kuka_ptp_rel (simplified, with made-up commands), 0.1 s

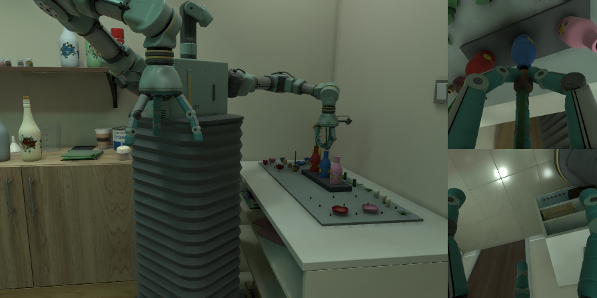R joints -17 125 11 110 -85 84 90, 388 -426 342, 0 0 -100, 0 100 0, 142, tips 0 -82 147, 71 41 147, -71 41 147. L joints 63 93 -72 103 -120 97 -49, 330 564 181, 0 0 -100, 87 -50 0, 9, tips 0 15 145, 10 -5 145, -10 -6 144. Torso joints 394. Base. Camera 973 -897 451, -64 74 -19, 76 65 1

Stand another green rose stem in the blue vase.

L: PTP_REL {A1 -0.16, A2 0.07, A3 -0.13, A4 0.17, A5 0.11, A6 -0.38, A7 0.27}
L: GRIP(0.0)
